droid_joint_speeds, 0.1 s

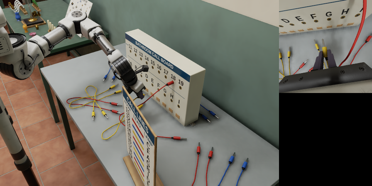R joints -26 100 101 119 -69 -80 -102, 694 -213 139, 42 4 -91, 10 -100 0, 14. Torso joints 690. Base. Camera 152 -1014 885, 44 66 -60, 82 -57 -2

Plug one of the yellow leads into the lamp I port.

[0.10, 0.38, -0.35, -0.05, -0.43, -0.09, 0.11, 1.00, -0.019, 0.000, 0.000, 0.00]
